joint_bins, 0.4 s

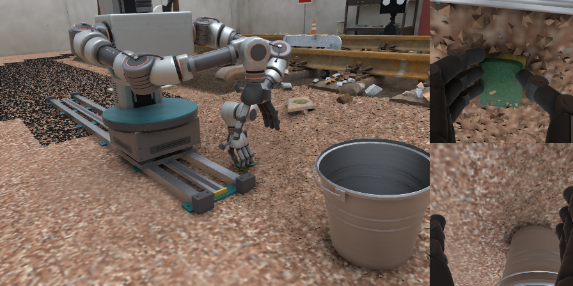R joints 74 -3 -69 64 66 -102 -29, 670 26 302, 0 0 -100, 0 100 0, 126, tips 0 -75 145, 23 74 147, 0 74 147, -23 74 147. L joints 73 32 -117 100 -116 67 -100, 404 191 48, 1 15 -99, -100 -1 -1, 38, tips 0 27 144, 23 -26 146, 0 -29 147, -23 -27 146. Torso joints 54. Base. Camera 1372 -641 630, -76 55 -36, 60 80 -5

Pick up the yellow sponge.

128 128 128 128 128 128 128 255 128 128 128 128 128 128 128 128 128 128 128 128 126 116 132 122 130 132 133 69 128 129 129 128 127 129 128 128 128 128 128 129 128 128 128 128
